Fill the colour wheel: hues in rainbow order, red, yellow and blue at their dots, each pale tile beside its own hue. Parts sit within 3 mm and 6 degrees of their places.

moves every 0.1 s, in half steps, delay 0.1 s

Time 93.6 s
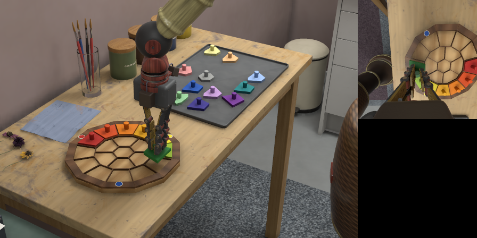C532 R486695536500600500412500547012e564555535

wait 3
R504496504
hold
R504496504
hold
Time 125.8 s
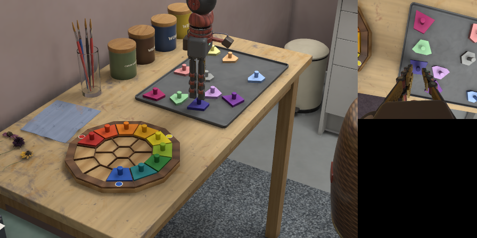C532 R514700611500600500529500596027e577554573

hold
R502506500
R502516502
R502526502
R500524502
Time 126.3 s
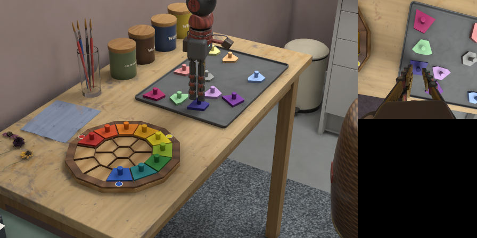C532 R514702611500600500529500596027e576555574

R502518500
R502510498
R502502498
hold
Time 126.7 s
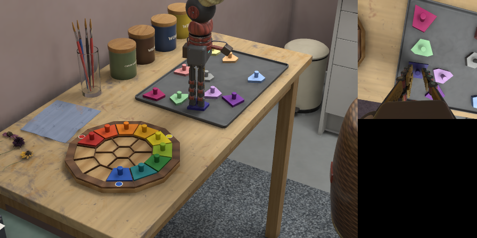C532 R514706612500600500529500596027e574558575

hold
R502498498500500500473
hold
hold
hold
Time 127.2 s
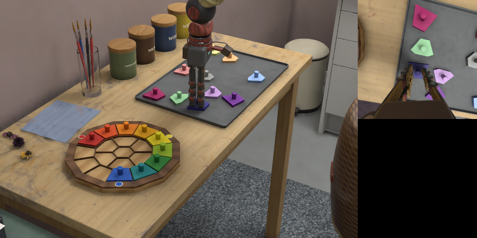C532 R514707612500600500529500596027e574558575

hold
hold
hold
hold
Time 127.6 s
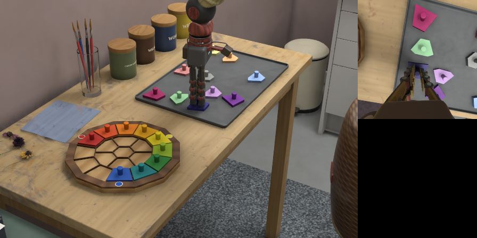C532 R514706612500600500529500596013e574558575

hold
hold
R502488498
R502478498
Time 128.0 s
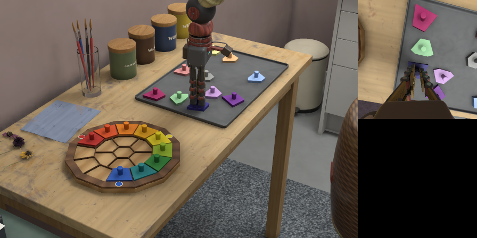C532 R514706612500600500529500596012e574558575

R498458496
R496442490500496500500
R485430476500490500500
R477432461500482500500
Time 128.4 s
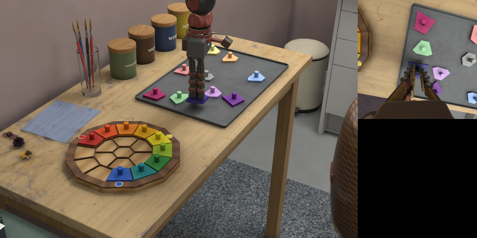C532 R513698611500600500528500596012e576554573

R460448441500470500500
R446466424500460500500
R431484406500452500500
R421492392500446500500
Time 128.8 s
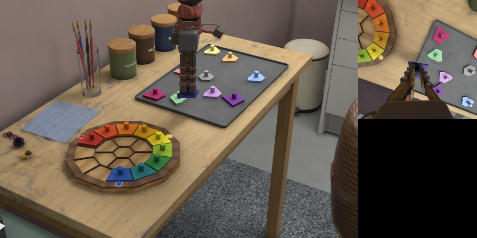C532 R504689599500600500506500600012e577550566

R415496382500440500500
R414496378500438500500
R414498378498438502500
R415496380498438502500
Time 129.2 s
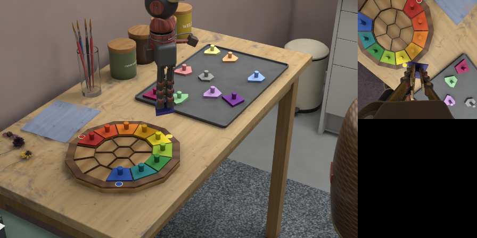C532 R487689575501600501465499594012e568553555

R413496380498438502500
R413496380498438502500
R415496384498438502500
R419498390500440502500
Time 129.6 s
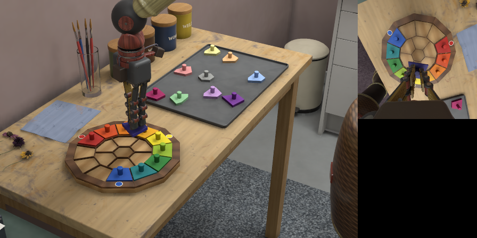C532 R469689551501600501429500571012e558560543

R427496402500448502500
R440496416498456502500
R454496435498466502500
R469496455498474502500
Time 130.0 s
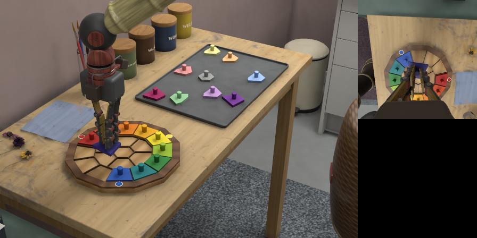C532 R455689532501600501409500542012e549569533

R481502475498484502500
R492508488
R498516498
R502518500500500500500
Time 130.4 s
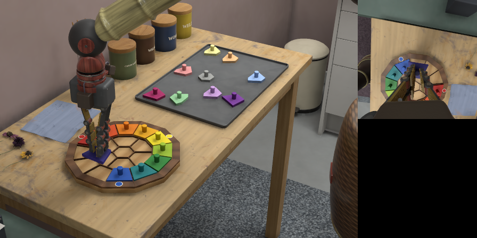C532 R451691527500600500406500533012e546573530

R504520502
R504518500
R502510502
R502500502
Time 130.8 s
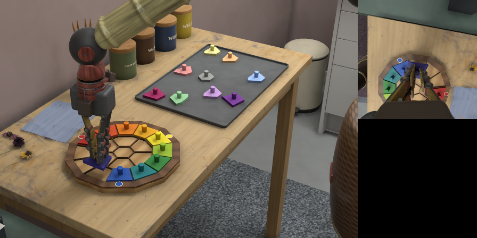C532 R451695526500600500406500533012e545576530

hold
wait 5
R504496504
hold
hold
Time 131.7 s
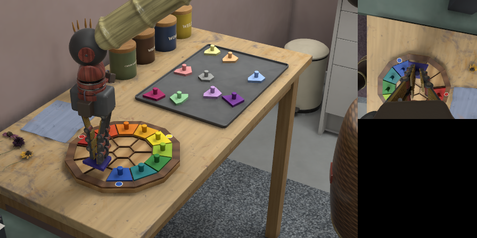C532 R451695527500600500406500533012e545576530

hold
R502506502500498500500
R502516502
R504526502500498500500
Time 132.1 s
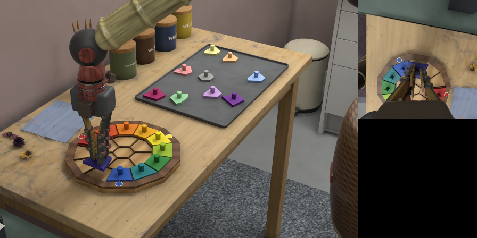C532 R451696527500600500405500532012e545576530

R504528502
R504526502500498502500
R502518502
R502510502
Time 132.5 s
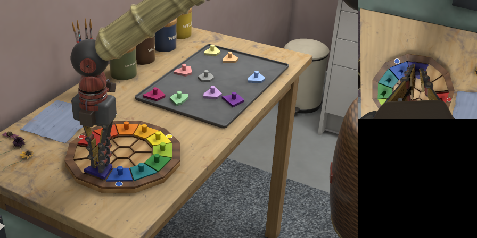C532 R451703527500600500405500531012e543579530

R504506502
hold
hold
hold
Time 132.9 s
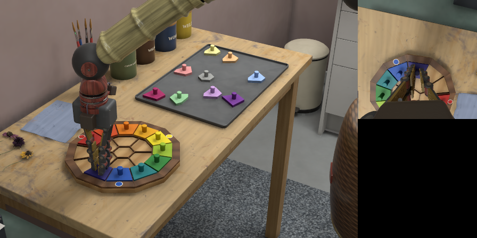C532 R451704527500600500405500531012e543580530

R502496502500500500515
hold
hold
hold
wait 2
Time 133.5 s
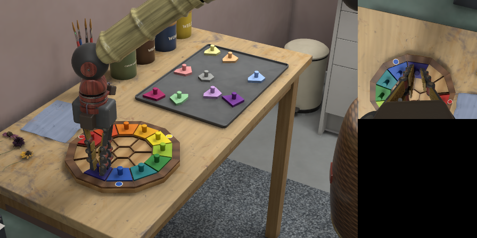C532 R451704527500600500405500531022e543581530

hold
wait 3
R504492502
R504484502
R506470504
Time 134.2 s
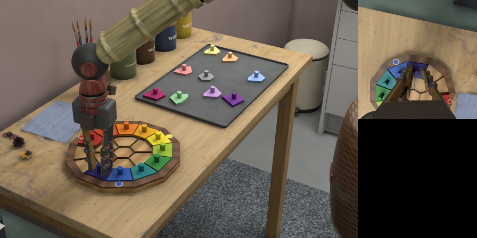C532 R451704527500600500405500531027e543580530

R510456508500502500500
R521450517500504500500
R533456531500508500500
R549470551500510500500
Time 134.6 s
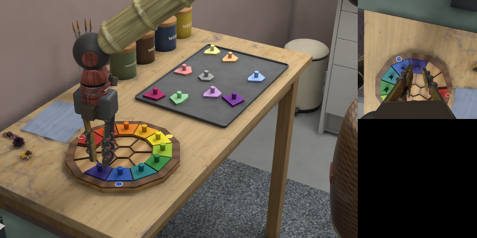C532 R453697528500600500405500532027e546575531

R562482566500514498500
R578492582500518498500
R589496591500520500500
R597496597500522500500
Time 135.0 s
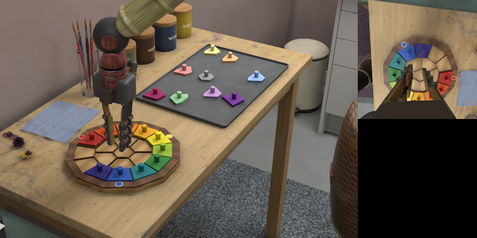C532 R464694540500600500409500541027e553565537

R601494601500522500500
R601496603500522498500
R601498603500522498500
R601498601500522498500
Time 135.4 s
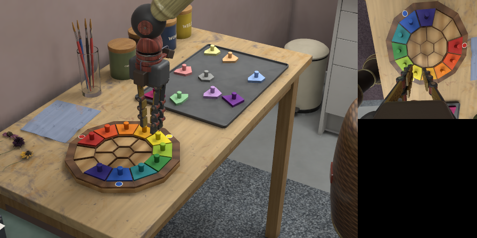C532 R483693560499600500416499554027e564556547

R601498603502522498500
R601496603502522498500
R601496603502524498500
R601496603500524498500
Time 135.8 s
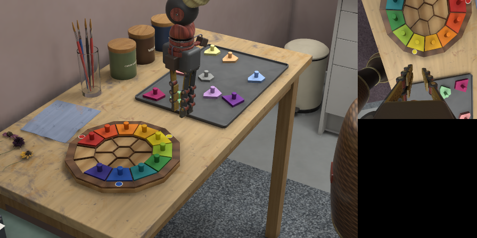C532 R503693580499600500425500566027e575549556

R601498603502522498500
R597496601502522500500
R595498597502522498500
R587496588502518498500
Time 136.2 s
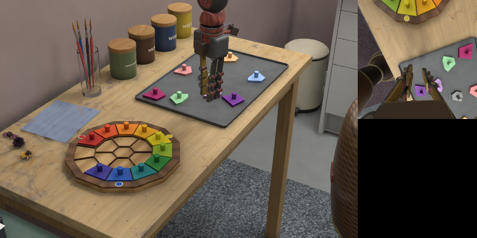C532 R523693601499600500437500578027e585546566

R572498574502516498500
R554496556502512498500
R539498541502508498500
R525502525502504500500
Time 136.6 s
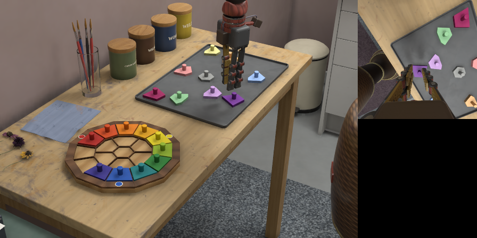C532 R538693616500600499446500584027e592545573

R512508512502504500500
R504514504
R502520498
R502520498
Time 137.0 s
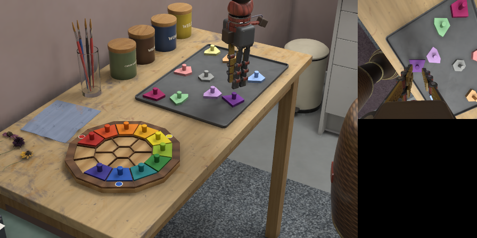C532 R541695620500600500449500586027e593546575

R502518498
R502510498
hold
hold
